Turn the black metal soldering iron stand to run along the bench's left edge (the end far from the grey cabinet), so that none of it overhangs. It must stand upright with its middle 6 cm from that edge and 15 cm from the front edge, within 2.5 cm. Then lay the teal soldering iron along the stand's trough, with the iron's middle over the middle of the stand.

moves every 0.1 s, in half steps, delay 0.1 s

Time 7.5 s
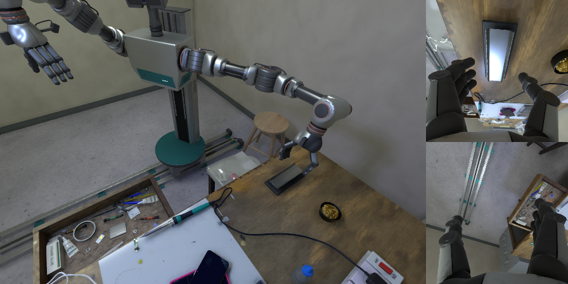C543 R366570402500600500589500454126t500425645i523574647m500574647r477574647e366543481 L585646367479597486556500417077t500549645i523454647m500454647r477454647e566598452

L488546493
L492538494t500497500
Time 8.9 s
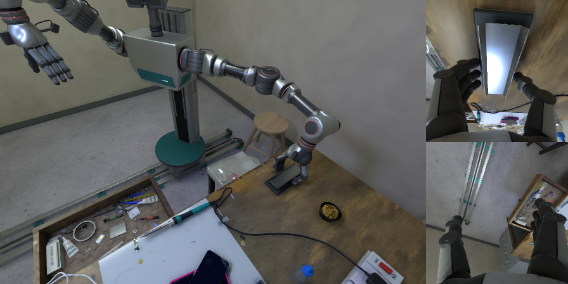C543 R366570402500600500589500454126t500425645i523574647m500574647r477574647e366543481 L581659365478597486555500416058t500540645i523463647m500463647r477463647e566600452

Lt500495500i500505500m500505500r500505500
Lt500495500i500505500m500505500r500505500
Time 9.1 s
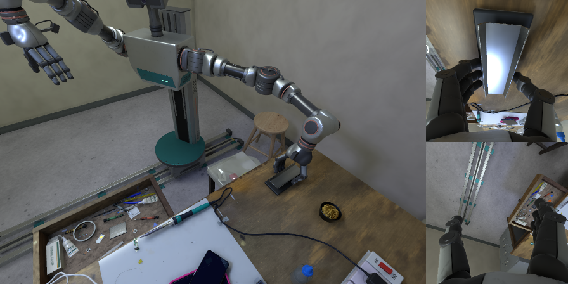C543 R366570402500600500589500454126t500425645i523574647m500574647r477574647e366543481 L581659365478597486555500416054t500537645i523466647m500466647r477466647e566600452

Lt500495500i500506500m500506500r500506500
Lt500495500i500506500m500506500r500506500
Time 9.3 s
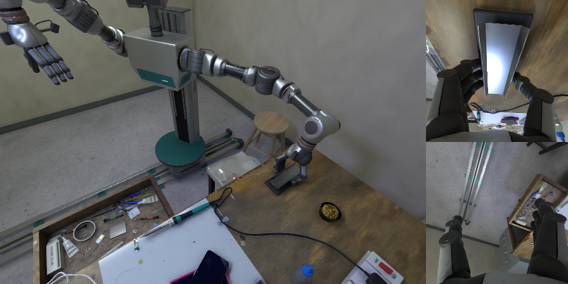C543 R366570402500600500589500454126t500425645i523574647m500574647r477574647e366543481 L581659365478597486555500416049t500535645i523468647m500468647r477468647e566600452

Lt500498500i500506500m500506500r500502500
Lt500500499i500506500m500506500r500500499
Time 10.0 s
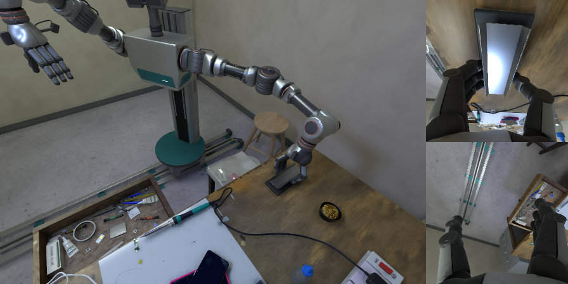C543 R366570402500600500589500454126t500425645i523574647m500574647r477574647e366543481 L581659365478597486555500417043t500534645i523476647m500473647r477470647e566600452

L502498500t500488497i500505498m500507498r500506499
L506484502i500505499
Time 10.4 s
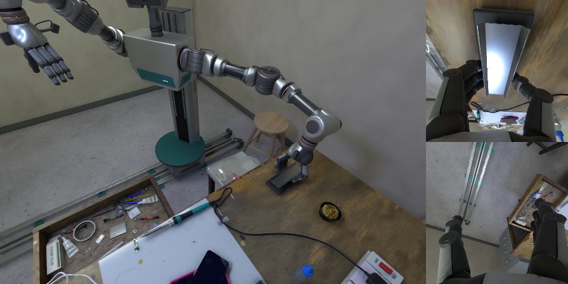C543 R366570402500600500589500454126t500425645i523574647m500574647r477574647e366544481 L582657365478596486556501417040t500532644i523477647m500474647r477471646e566599452

L531472517500470498500
L535482517500466498500
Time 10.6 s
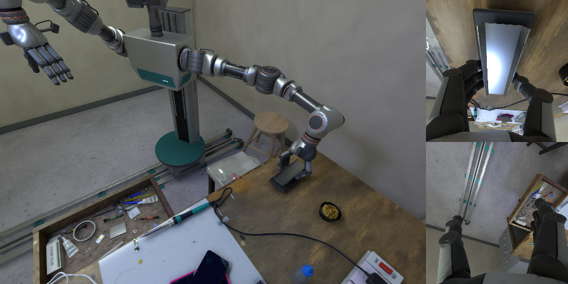C543 R366570402500600500589500454126t500425645i523574647m500574647r477574647e366544481 L586654367480597483565500424040t500532644i523477646m500474647r477471646e567600454

L533490515500464500500
L531494515500464500500
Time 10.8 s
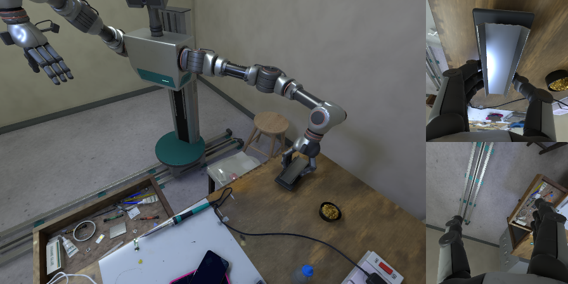C543 R366570402500600500589500454126t500425645i523574647m500574647r477574647e366544481 L589653368482597481572500431040t500532644i523477646m500474647r477471646e568600456

L529496515500464500500e509514524
Re498500500 L529498515500464500500e509516522
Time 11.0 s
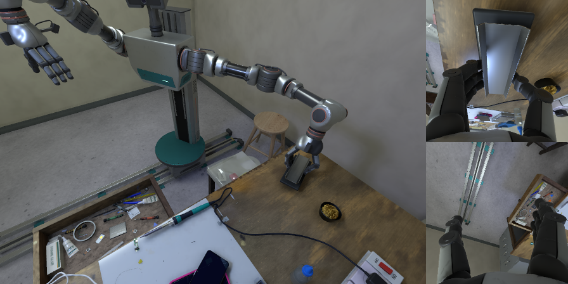C543 R366570402500600500589500454126t500425645i523574647m500574647r477574647e366543481 L592653370485597479581500442040t500532644i523477646m500474647r477471646e569601458

L529498515500464500500
L529498515500464500500
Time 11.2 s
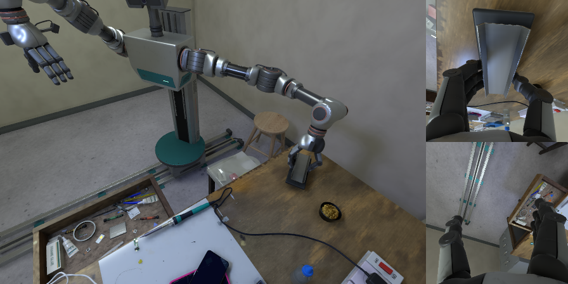C543 R366570402500600500589500454126t500425645i523574647m500574647r477574647e365543481 L596653372488597476590500457040t500532644i523477646m500474647r477471646e571603462

L529500515500464500500
L527500513500464500500
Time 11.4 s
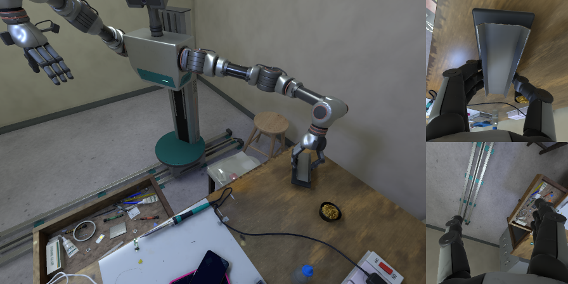C543 R366570402500600500589500454126t500425645i523574647m500574647r477574647e365544481 L600653373492596475595501470040t500532644i523477646m500474647r477471646e572604464

L527500513500464498500
L527498513500464498500
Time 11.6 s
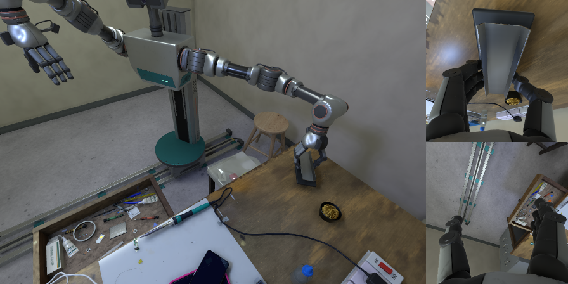C543 R366570402500600500589500454126t500425645i523574647m500574647r477574647e365544481 L603653375496597474599500484040t500532644i523477646m500474647r477471646e572604466

L527498513500464500500
L527500513500464500500
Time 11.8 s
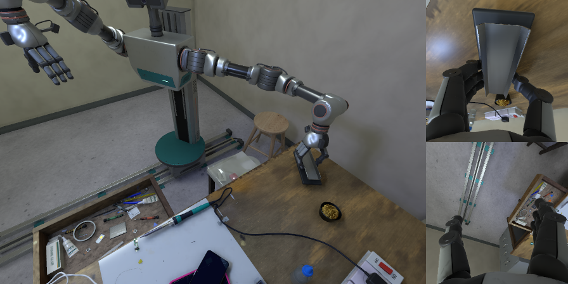C543 R366570402500600500589500454126t500425645i523574647m500574647r477574647e365544481 L606653376499597474600500498040t500532644i523477646m500474647r477471646e573604467

L529500515500464500500
L529500515500464500500e502506506
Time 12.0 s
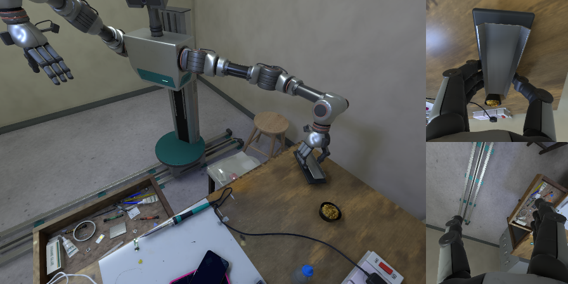C543 R366570402500600500589500454126t500425645i523574647m500574647r477574647e365544481 L609653378503597474599500512040t500532644i523477646m500474647r477471646e573604468

L529500515500464500500e502506502
L529500515500466500500
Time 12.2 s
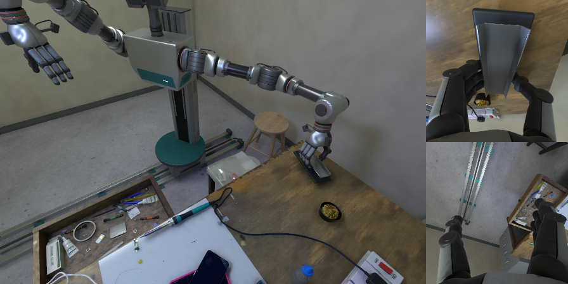C543 R366570402500600500589500454126t500425645i523574647m500574647r477574647e366544481 L613654379506597475596501526040t500532644i523477646m500474647r477471646e573605469

L531500515500466498500
L533500515500464498500
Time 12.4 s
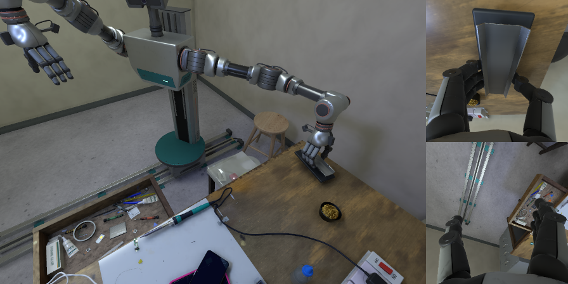C543 R366570402500600500589500454126t500425645i523574647m500574647r477574647e366544481 L616654381510597476592500539040t500532644i523477646m500474647r477471646e573604469

L535502517500466500500
L541502518500476500500
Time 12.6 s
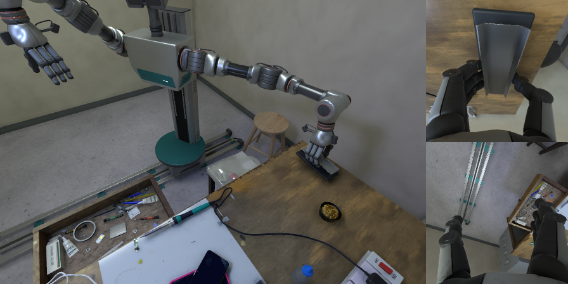C543 R366570402500600500589500454126t500425645i523574647m500574647r477574647e366544481 L621655383513597477586500551040t500532644i523477646m500474647r477471646e573604469

L545502520500488500500
L539502518
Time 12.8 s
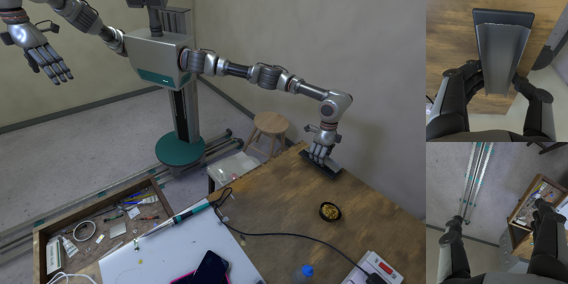C543 R366570402500600500589500454126t500425645i523574647m500574647r477574647e366544481 L626655385514597478583501556040t500532644i523477646m500474647r477471646e573603468

L529500515
L514498507
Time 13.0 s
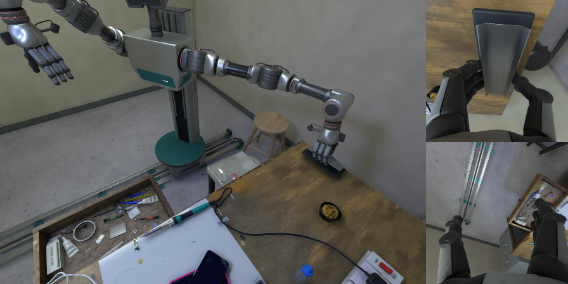C543 R366570402500600500589500454126t500425645i523574647m500574647r477574647e366544481 L629656386514597478583501556040t500532644i523477646m500474647r477471646e573603467

hold
hold
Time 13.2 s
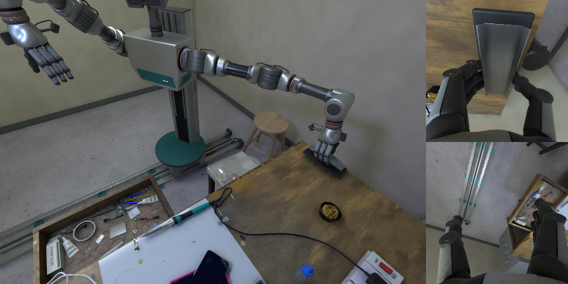C543 R366570402500600500589500454126t500425645i523574647m500574647r477574647e366544481 L630656387514597478583501556040t500532644i523477646m500474647r477471646e573603467

L500498500
hold
hold
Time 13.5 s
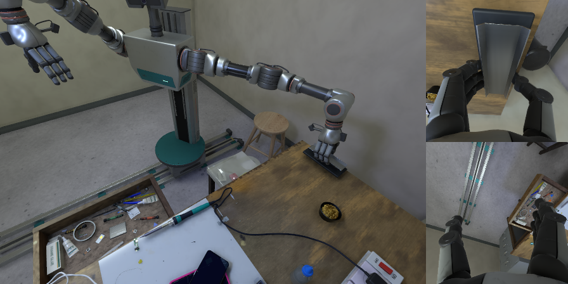C543 R366570402500600500589500454126t500425645i523574647m500574647r477574647e366544481 L630656387514597478583500556040t500532644i523477646m500474647r477471646e573603467

L498506500
L498516498
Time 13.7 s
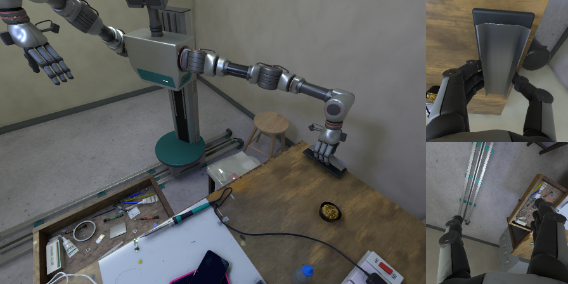C543 R366570402500600500589500454126t500425645i523574647m500574647r477574647e366544481 L630656387514597478583501556040t500532644i523477646m500474647r477471646e573603467

L498518498
L498514500
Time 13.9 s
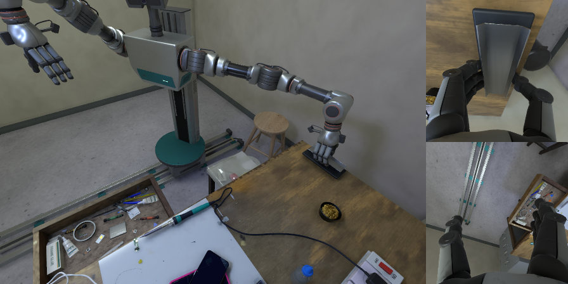C543 R366570402500600500589500454126t500425645i523574647m500574647r477574647e366544481 L629659386514597478583500556040t500532644i523477646m500474647r477471646e573604467

hold
L498498500
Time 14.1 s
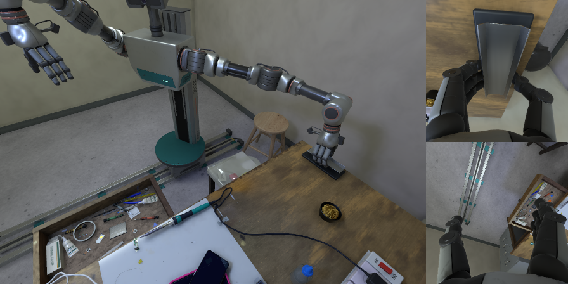C543 R366570402500600500589500454126t500425645i523574647m500574647r477574647e366544481 L629660386514596478583500556040t500532644i523477646m500474647r477471646e573604467

hold
hold
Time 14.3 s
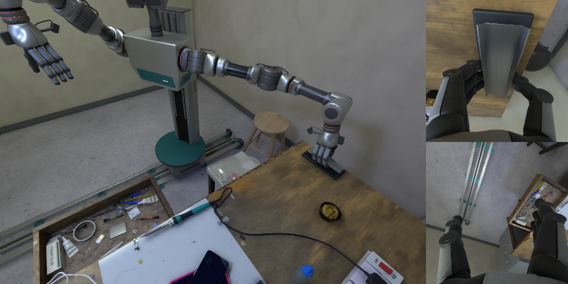C543 R366570402500600500589500454126t500425645i523574647m500574647r477574647e366544481 L629660386514596478583501556040t500532644i523477646m500474647r477471646e573604467

hold
L500500502t500493499i500504499m500505499r500505499
L500498502t500498500i500501500m500502500r500502500
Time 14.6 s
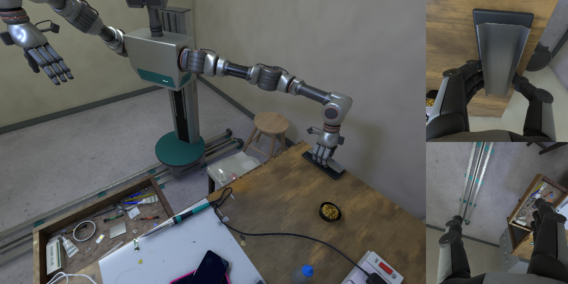C543 R366570402500600500589500454126t500425645i523574647m500574647r477574647e366544481 L629660386514596478583501556040t500532644i523477646m500474647r477471646e573604467

Lt500501500i500499500m500499500r500499500
L498496500t500501500i500499500m500499500r500498500
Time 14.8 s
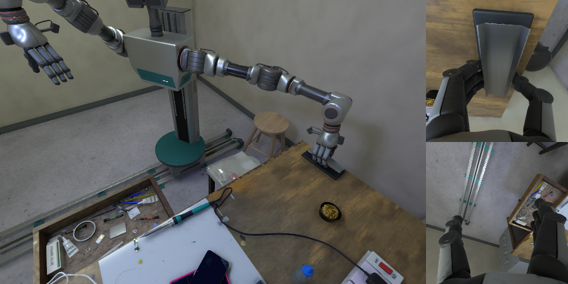C543 R366570402500600500589500454126t500425645i523574647m500574647r477574647e366544481 L629660386514596478583501556042t500534645i523476647m500473647r477471647e573604467

L498494500t500501500i500498500m500498500r500498500
Lt500502500i500498500m500498500r500497500
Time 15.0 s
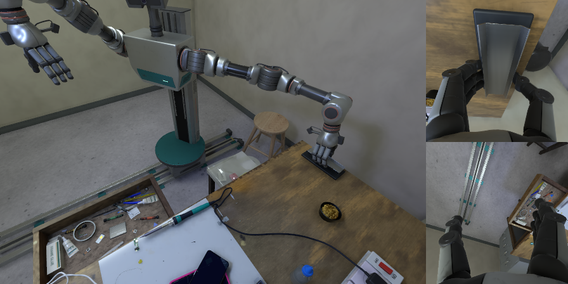C543 R366570402500600500589500454126t500425645i523574647m500574647r477574647e366544481 L629659386514597478583501556044t500534645i523475647m500472647r477469647e573604467

L500494502t500506500i500492500m500492500r500495500
L500492502t500512500i500482500m500486500r500490500
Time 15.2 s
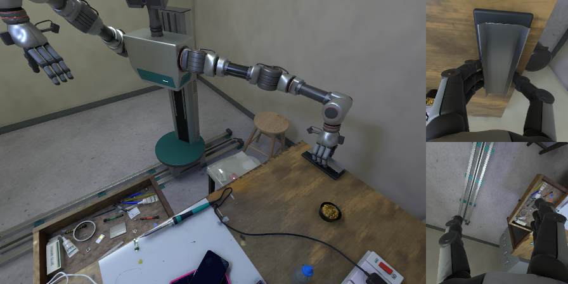C543 R366570402500600500589500454126t500425645i523574647m500574647r477574647e366544481 L629659386514597478583501556046t500535645i523474647m500471647r477468647e573604467

L498490502t500512500i500485500m500488500
L498486504t500506500i500491500
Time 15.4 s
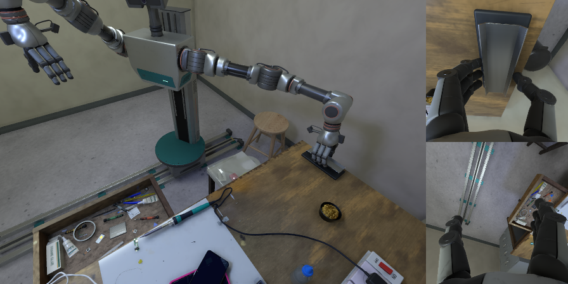C543 R366570402500600500589500454126t500425645i523574647m500574647r477574647e366544481 L629658387514596478583500555064t500543645i523461647m500461647r477461647e573603467

L496474508t500501500e504502508
L490456508t500498500
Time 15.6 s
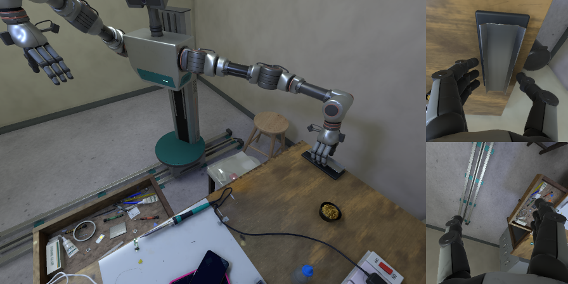C543 R366570402500600500589500454126t500425645i523574647m500574647r477574647e365543481 L629655388514597478583500556069t500545645i523459647m500459647r477459647e573604469

L472442505502504500500
L452440498502508500500
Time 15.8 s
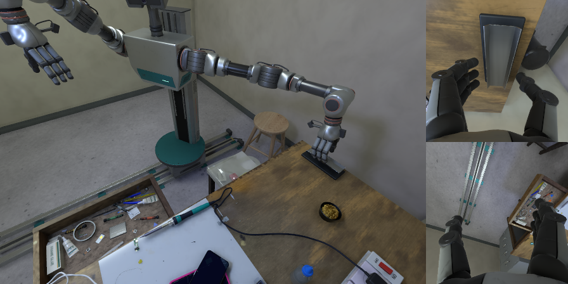C543 R366570402500600500589500454126t500425645i523574647m500574647r477574647e365543481 L626648388514597478584500554068t500544645i523459647m500458647r477459647e574603471

L431460481502514500500
L414484464504522500500
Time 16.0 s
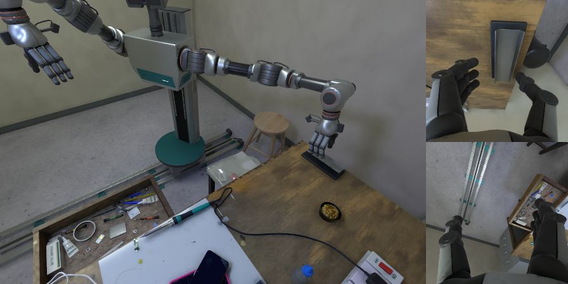C543 R366570402500600500589500454126t500425645i523574647m500574647r477574647e365543481 L618643387513597478587500550067t500544645i523459647m500458647r477459647e575602473

L408496458504528500500e496506490
L406500456504530500500
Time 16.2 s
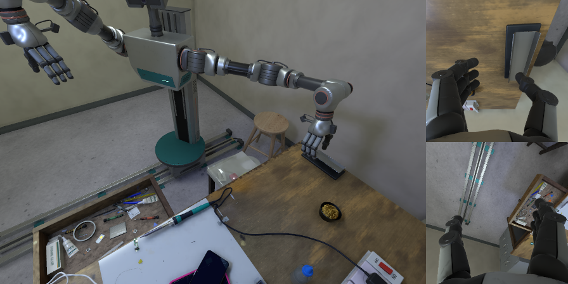C543 R366570402500600500589500454126t500425645i523574647m500574647r477574647e365543481 L608643382512597478591498541067t500544645i523459647m500458647r477459647e574602472

L406500456504530500500
L406500458504532500500
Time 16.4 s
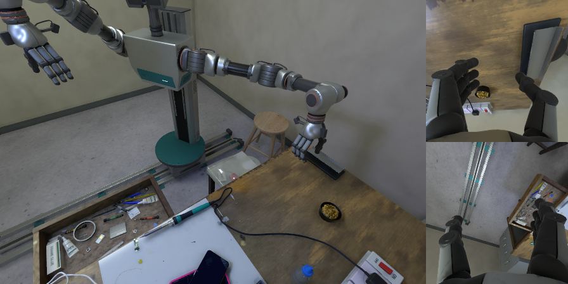C543 R366570402500600500589500454126t500425645i523574647m500574647r477574647e365543481 L600643378510597478594497533067t500544645i523459647m500458647r477459647e574602471

L406500458504534500500
L406500458506534500500
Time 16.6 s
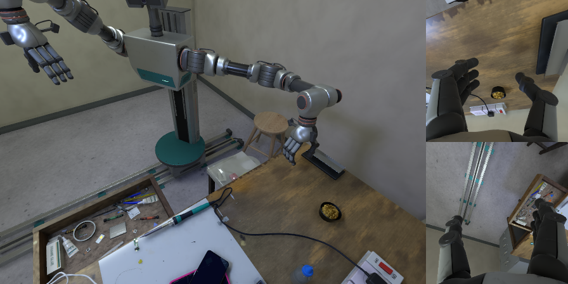C543 R366570402500600500589500454126t500425645i523574647m500574647r477574647e365543481 L587643372508597479598496517067t500544645i523459647m500458647r477459647e572601466

L406500456506534502500
L406500456504534502500
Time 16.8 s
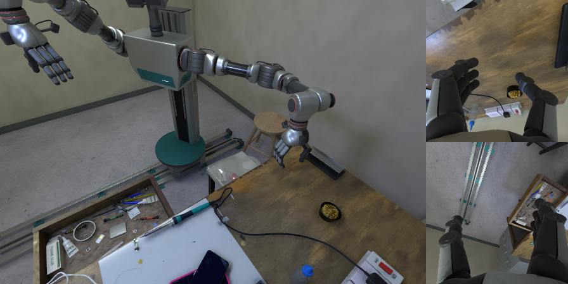C543 R366570402500600500589500454126t500425645i523574647m500574647r477574647e365543481 L579643369506598480600496507067t500544645i523459647m500458647r477459647e572600464

L408500458504536500500
L410500458504536500500
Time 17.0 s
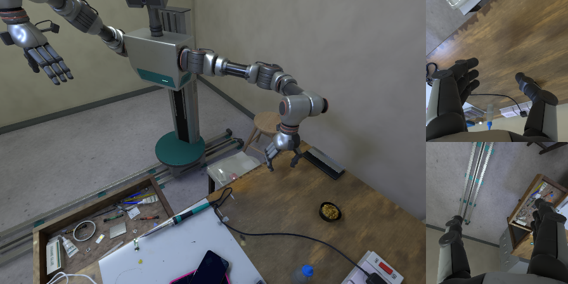C543 R366570402500600500589500454126t500425645i523574647m500574647r477574647e365543481 L568643364503598481600495494067t500544645i523459647m500458647r477459647e569598458

L408500458504536500500
L408500458504534500500
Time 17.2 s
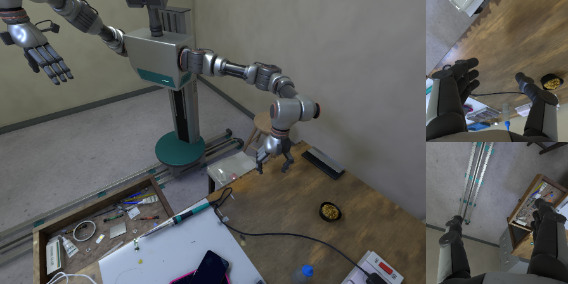C543 R366570402500600500589500454126t500425645i523574647m500574647r477574647e365543481 L555643358501599483597495476067t500544645i523459647m500458647r477459647e565596450

L410500458504534500500
L408500458504536500500
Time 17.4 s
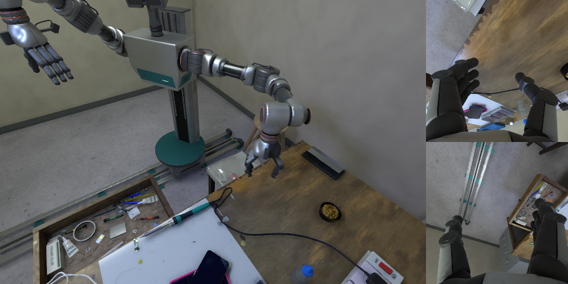C543 R366570402500600500589500454126t500425645i523574647m500574647r477574647e365543481 L548643355499599484594495467067t500544645i523459647m500458647r477459647e563596447

L408500458504536500500e452482444
L408500458504534500500
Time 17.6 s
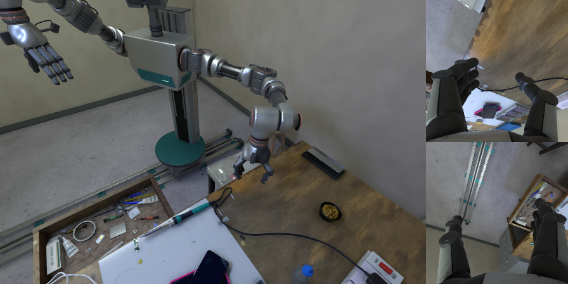C543 R366570402500600500589500454126t500425645i523574647m500574647r477574647e365543481 L537643350497599487588496453067t500544645i523459647m500458647r477459647e558595440

L406496458504532498500
L406500458504534498500
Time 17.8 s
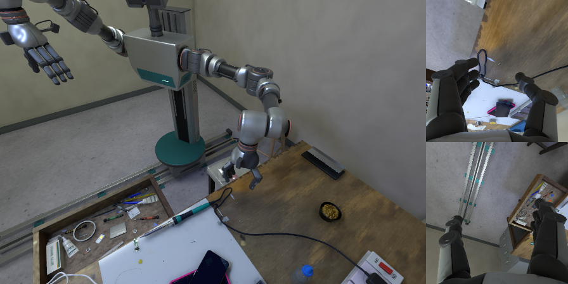C543 R366570402500600500589500454126t500425645i523574647m500574647r477574647e365543481 L524643344496599489580496440067t500544645i523459647m500458647r477459647e549592430

L406500456504532500500
L408500458504530500500
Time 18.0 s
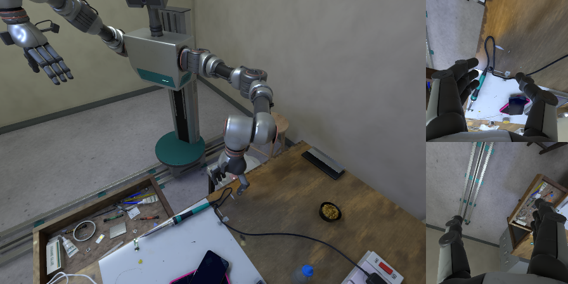C543 R366570402500600500589500454126t500425645i523574647m500574647r477574647e365543481 L516643340495599491573497432067t500544645i523459647m500458647r477459647e545591427

L412500460502528500500
L416500461502526500500
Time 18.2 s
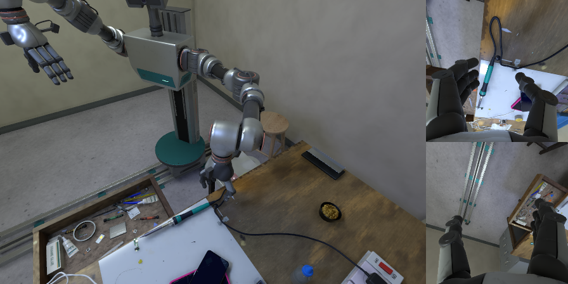C543 R366570402500600500589500454126t500425645i523574647m500574647r477574647e365543481 L506643336495600493565499424067t500544645i523459647m500458647r477459647e536591420

L427500467502522500500
L437500473500518500500
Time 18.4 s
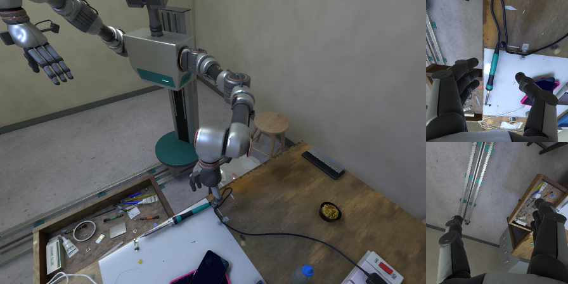C543 R366570402500600500589500454126t500425645i523574647m500574647r477574647e365543481 L497643332494600495557499418067t500544645i523459647m500458647r477459647e527590415

L449500476500514498500
L459500482500512498500
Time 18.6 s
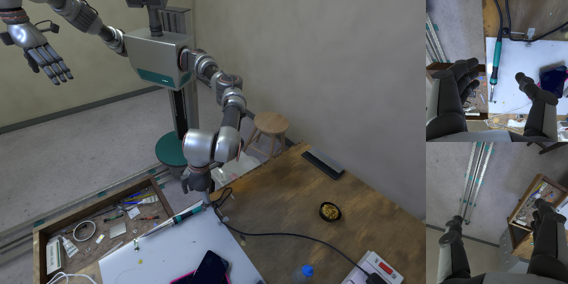C543 R366570402500600500589500454126t500425645i523574647m500574647r477574647e365543481 L490643329494600496552500414067t500544645i523459647m500458647r477459647e519590411

L478500491500506500500
L494500496
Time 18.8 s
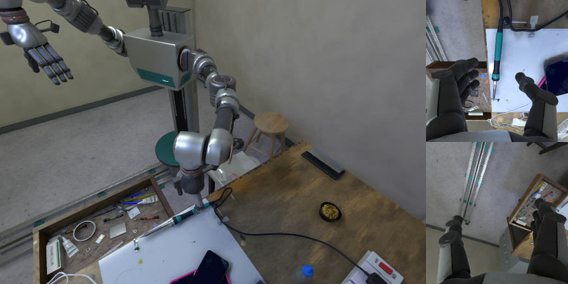C543 R366570402500600500589500454126t500425645i523574647m500574647r477574647e365543481 L486643327494600497548500412067t500544645i523459647m500458647r477459647e513590409

hold
hold
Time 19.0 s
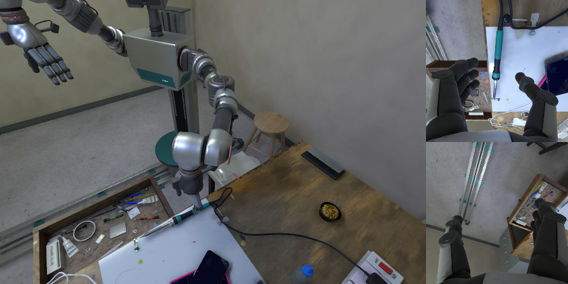C543 R366570402500600500589500454126t500425645i523574647m500574647r477574647e365543481 L486643327494600496548500413067t500544645i523459647m500458647r477459647e512590409

hold
hold
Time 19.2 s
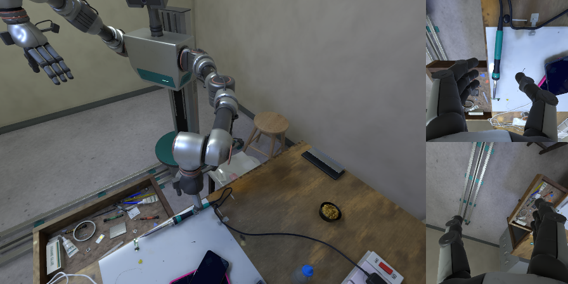C543 R366570402500600500589500454126t500425645i523574647m500574647r477574647e365543481 L486643327494600496549500413067t500544645i523459647m500458647r477459647e512590409

L500518498t500494500i500506500m500506500r500506500
L498538498t500489500i500511500m500511500r500511500
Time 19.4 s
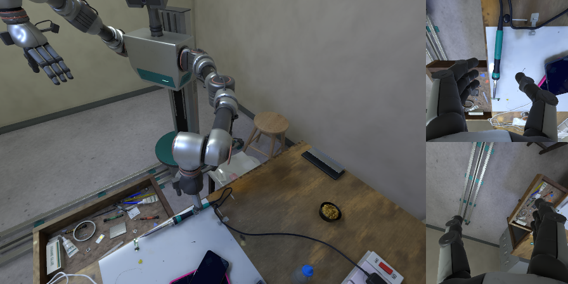C543 R366570402500600500589500454126t500425645i523574647m500574647r477574647e365543481 L486643327494600496549500413067t500544645i523459647m500458647r477459647e512590409

L496554496t500488500i500512500m500512500r500512500
L496560496t500488500i500512500m500512500r500512500
